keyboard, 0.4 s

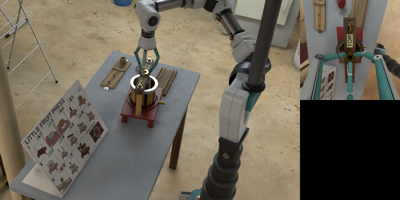R 56 1137 1499, 0 100 0, 75 0 -66, 30, tips 0 -22 199, 18 11 199, -18 11 199. Base. Camera 1378, 5 66 75, 100 -7 0

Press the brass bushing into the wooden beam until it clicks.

> r16 z5 thumb 0 -11 1 index 10 7 3 middle -11 7 3
